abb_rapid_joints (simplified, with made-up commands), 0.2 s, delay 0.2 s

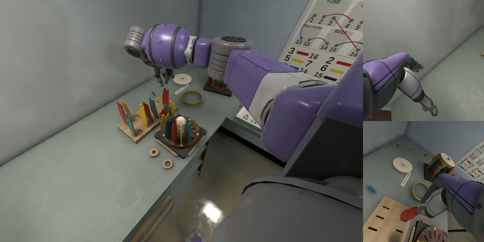R joints 96 39 -80 68 48 -103 110, 585 -352 186, -2 3 -100, 7 -100 -3, 3, tips 15 34 124, 16 60 125, 7 44 74, -10 41 66. L joints 100 65 -46 119 76 -100 45, 448 271 412, 0 0 -100, -100 0 0, 96, tips 15 12 123, 21 -106 124, 4 -106 125, -13 -107 122. Torso joints 490. Base. Head -41 49. Camera 113 -51 559, 49 -42 -76, -65 -76 0
T_ROB_R: MoveAbsJ [96.5,39.0,-80.0,68.1,48.2,-103.4,110.2], v10, fine, tool0;
T_ROB_R: g_MoveTo 3.0;
T_ROB_R: Set_thumb [15.1,33.8,124.4];
T_ROB_R: Set_index [15.6,59.8,125.4];
T_ROB_R: Set_middle [6.5,43.7,74.3];
T_ROB_R: Set_ring [-9.9,40.6,65.9];
T_ROB_L: MoveAbsJ [100.1,65.5,-45.8,118.7,75.7,-99.6,45.1], v10, fine, tool0;
T_ROB_L: g_MoveTo 96.0;
T_ROB_L: Set_thumb [15.1,12.0,123.1];
T_ROB_L: Set_index [21.1,-105.7,124.2];
T_ROB_L: Set_middle [4.0,-106.2,125.3];
T_ROB_L: Set_ring [-12.5,-106.9,121.5];
Set_torso [490.0];
Set_base [0.0,0.0,0.0];
Set_head [-40.7,49.4];

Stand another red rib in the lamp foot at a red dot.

T_ROB_R: MoveAbsJ [95.8,38.7,-80.0,67.5,48.0,-102.8,110.6], v20, fine, tool0;
T_ROB_R: g_MoveTo 2.6;
T_ROB_R: Set_thumb [14.8,34.4,124.7];
T_ROB_R: Set_index [15.3,59.8,125.3];
T_ROB_R: Set_middle [6.5,43.8,74.3];
T_ROB_R: Set_ring [-9.9,40.6,65.4];
Set_base [-0.1,-0.2,0.0];
